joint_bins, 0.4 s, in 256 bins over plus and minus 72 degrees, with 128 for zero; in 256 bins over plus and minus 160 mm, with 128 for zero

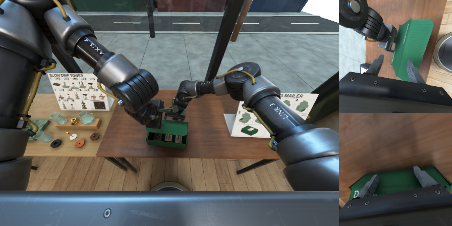R joints 87 3 -123 75 -45 7 -7, 559 -20 54, 3 20 -98, -12 -97 -20, 96. L joints 118 3 -117 135 -60 -29 -62, 441 35 265, 48 -24 -84, -85 12 -52, 62. Torso joints 788. Base. Head 0 52. Camera 126 2 697, 62 0 -79, 0 -100 0

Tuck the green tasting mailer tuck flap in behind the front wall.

128 128 128 127 128 128 128 222 125 127 126 129 128 124 129 145 128 128 128 128 128 128
